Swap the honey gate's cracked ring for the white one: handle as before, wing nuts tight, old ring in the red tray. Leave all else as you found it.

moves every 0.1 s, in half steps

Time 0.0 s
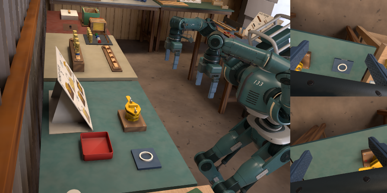C528 R548639608500600500526500404110e598597663 L574631523499600500525500403110e645593503

hold
B503500499
B512500498
B525501496
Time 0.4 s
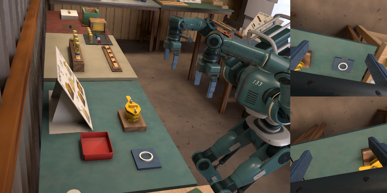C528 R545639608499600500526500403110e596597663 L571630523499600500525500403110e643593502

B537501494
B547501492
B554501491
B560501490
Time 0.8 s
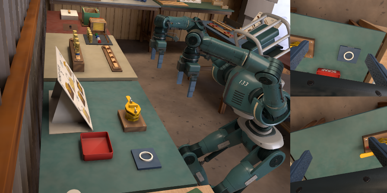C528 R525639606500600500524500403110e579597660 L549631519499600500523500403110e622593498

B565501489
B566501489
B563501489
B560500490
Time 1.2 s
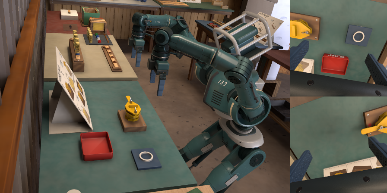C528 R498639603500600500520500402110e554597655 L519631516499600500519500402110e592593493

B554500491
B546501492
B536501493
B524501496
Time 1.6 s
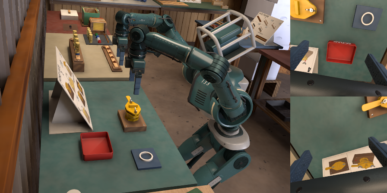C528 R480639602500600501518500402110e536597653 L499631515500600500517500401110e569593489

B512500498
hold
hold
hold
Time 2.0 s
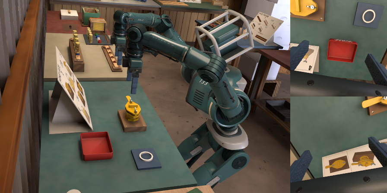C528 R479639602500600500518500402110e533597653 L498631515499600500517500401110e566593489

hold
hold
hold
R501502497500504500460 L501500497500500500460
R511512484500520500460 L505500484500500500460
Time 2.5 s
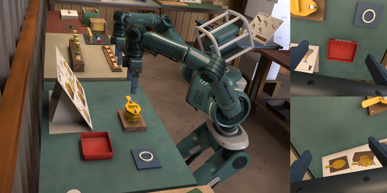C528 R479639602500600500518500402110e533597653 L498631515499600500517500401110e566593489

R523526467500540500460 L509500470499500498460
R532536451500560500460 L512500460501500497460
R537544441499572498460e499496484 L511500463500500500460e506516468
R541548435499578498460e501494477 L507500477500500500460
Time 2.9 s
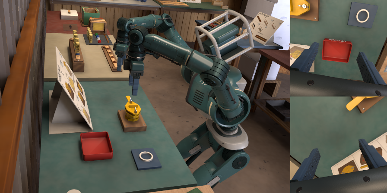C528 R484645594500600501484501401076e534596650 L499631508500600500517500401075e568595484

R541550435500582500460e499494471 L502502493500500500460
R541550435500582500465e498496469 L500500500500500500466
R541550435498582501500e501492460
R543550435498582501500
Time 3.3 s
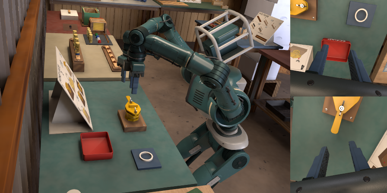C528 R494657579500600500426500433035e534594642 L500631506500600500517500401035e568596482

R542546437500578500500e501496453
R533538449500558500500e495504461
R524532460498538501500e498502469
R516518478497518499500e500498481
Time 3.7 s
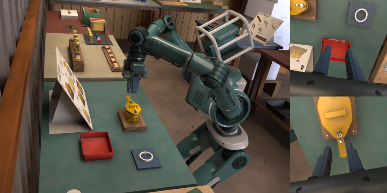C528 R502666567500600500404500472027e534594633 L500631506500600500517500401028e568596483

R506506492e500500494
R500500500500500500500e500502500
hold
hold
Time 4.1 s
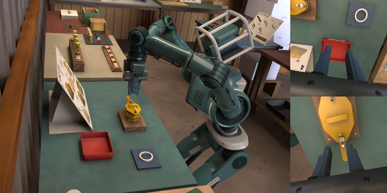C528 R503667566500600500404500474027e534594633 L500631506500600500517500401028e568596483

R493514498
R488530496
R490538495
R495536497500498500500
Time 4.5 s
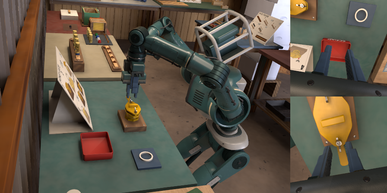C528 R501672566500600500404500474027e532596631 L500631506500600500517500401028e568596483

R500532500
R500526500
R500516500
hold
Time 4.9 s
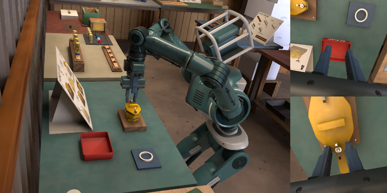C528 R501678566500600500404500473027e530598631 L500631506500600500517500401028e568596483

hold
R500500500500500500472
hold
hold
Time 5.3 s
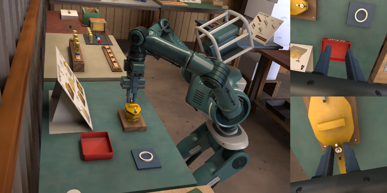C528 R501678566500600500404500473015e530598631 L500631506500600500517500401028e568596483

hold
R498500501500494500500
R498500501500456500500e492508507
R498500501500414500500
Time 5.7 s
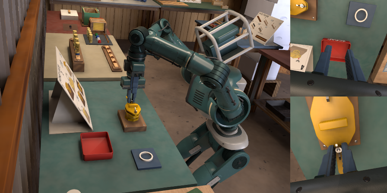C528 R501678566500600500408500460013e529599631 L500631506500600500517500401028e568596483

R500500500500394500500
R498500501498396501510e479524518
R498500501498434501508
hold
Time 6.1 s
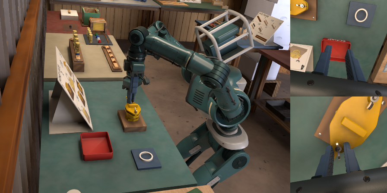C528 R500678566500600500453500412021e525603635 L500631506500600500517500401028e568596482

hold
R502498499
R502486499
R499472498
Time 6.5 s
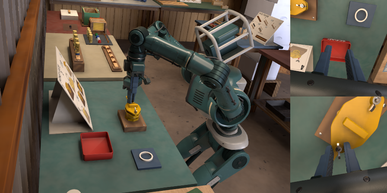C528 R501677566500600500454500411021e526603635 L500631506500600500517500401028e568596482

R496472493
R494482487500500500479
R491494480
R489502479
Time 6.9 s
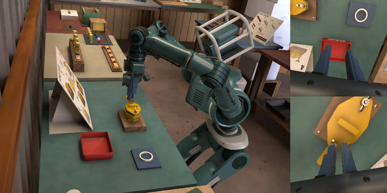C528 R500672564500600499454499411012e526603633 L500631506500600500517500401028e568596482

R490512484
R499520490
R518516498500508500500
R538506506500516500500
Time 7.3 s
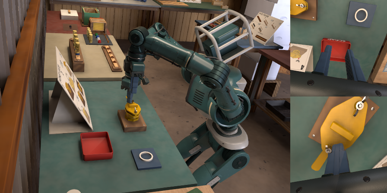C528 R500676561500600500452500412000e525604630 L500631506500600500517500401028e568596482

R539500521500520500500
R527498537500520500500e519476532
R509500545501520497500
R483498544502520499500
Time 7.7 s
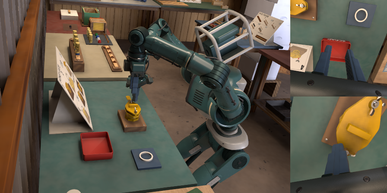C528 R505675567500600499440499420000e528600636 L500631506500600500517500401028e568596482

R463500527502520499500
R452500508500520500500
R458500482500520500500
R469500464501520502500
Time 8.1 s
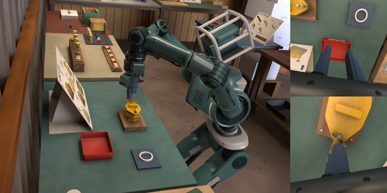C528 R497675569500600500429500430000e527602636 L500631507500600500517500401028e568596483

R493500454500520500500
R519500456500520500500
R539498472500518500500e518482479
R547498490498518501500e523474499
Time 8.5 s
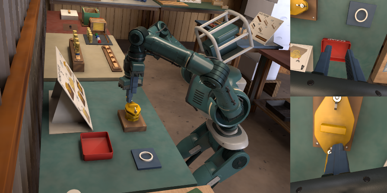C528 R500675561500600500419500441000e528601628 L500631506500600500517500401028e568596483

R540498518498520501500
R534500537499520498500
R507500546501520497500
R483500544501520497500
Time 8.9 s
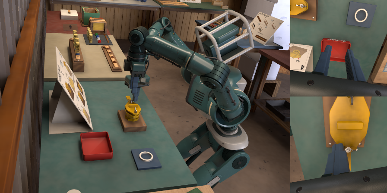C528 R505675567500600499412500453000e531597634 L500631506500600500517500401028e568596483

R462500530502520499500
R453500510501520502500
R458500482500520500500
R468500467500518500500
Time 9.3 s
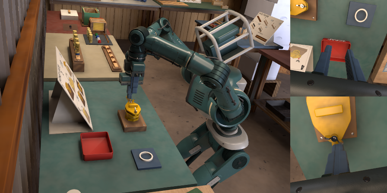C528 R497675569500600500406500467000e529599634 L500631507500600500517500401028e568596483

R484500472
R496500487501504502500
Re504494494
hold
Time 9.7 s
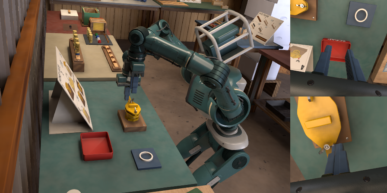C528 R495675566500600500404500472000e529599630 L500631507500600500517500401028e568596483

hold
R511500482498508501500
R525498466498516501500
R538498470500518500500
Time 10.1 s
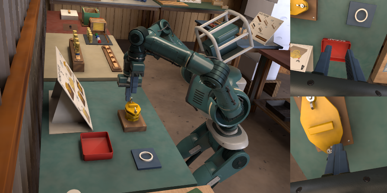C528 R496675563500600500403500476000e530598627 L500631507500600500517500401028e568596482

R546500493500520500500
R544500517499520498500
R531500536499520498500
R505500545499520498500
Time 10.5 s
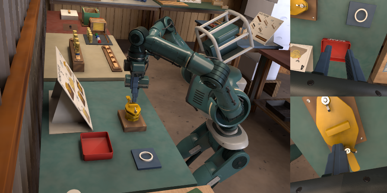C528 R505675564499600499400499492000e534594630 L500631506500600500517500401028e568596482

R484500546501520497500e493506541
R464500531502520499500e478522529
R453500510500520500500e471530508
R453500486500520500500e477524482
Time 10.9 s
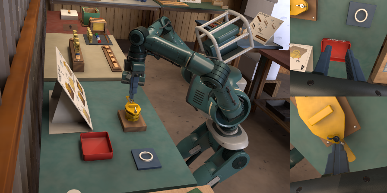C528 R499675570500600499400500507000e530597636 L500631506500600500517500401028e568596483

R469500464500520500500
R495500453501520502500
R518500454501520502500
R537500471500518500500
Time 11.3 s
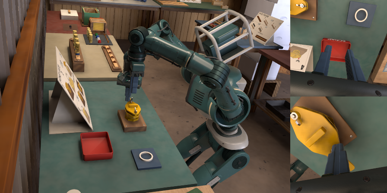C528 R497675562500600500402500522000e530599627 L500631506500600500517500401028e568596483

R546498493500518500500
R546498516500520500500
R529498537500520500500
R505500545499520498500
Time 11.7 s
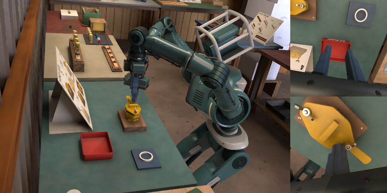C528 R505674563499600500406499534000e534594630 L500631506500600500517500401028e568596482

R484500546499520498500
R463500529500520500500e485516524
R451500512503520501500
R455500486502520499500
